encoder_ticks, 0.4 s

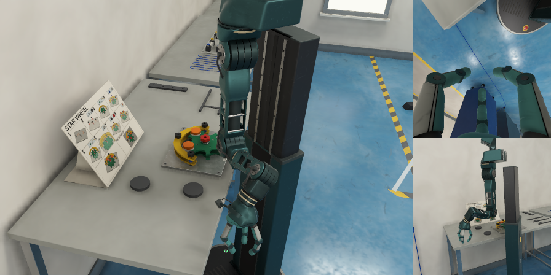R joints -76 -6 117 -41 -95 -95, 226 284 99, 7 23 -97, -97 24 -1, 50, tips 0 -33 153, 29 16 153, -29 16 153. Torso joints 820. Base. Camera 775 905 1053, -45 -70 -56, -85 53 2
1183,1978,3381,1585,963,967,50,0,-33,153,29,16,153,-29,16,153,820,0,0,2048

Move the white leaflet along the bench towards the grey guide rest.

1270,1947,3402,1577,937,1092,50,0,-33,153,29,16,153,-29,16,153,820,0,0,2048
